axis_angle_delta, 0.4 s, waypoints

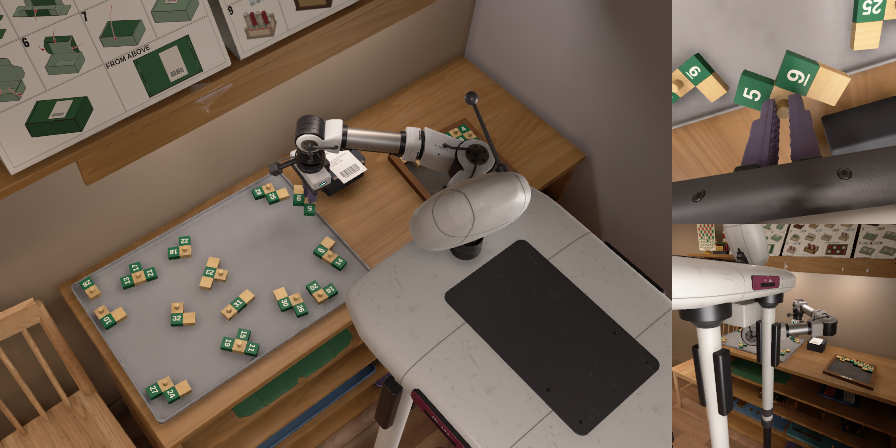R 672 -64 106, 0 0 -100, 99 -11 0, 10. Base. Camera -222 616 1593, 44 -37 -82, -62 -78 3

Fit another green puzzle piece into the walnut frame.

position: -1.4 -7.1 2.9; rotation: -0.01 0.01 -1.00 33.5; gripper: 0.0
base: 0.0 0.0 0.0
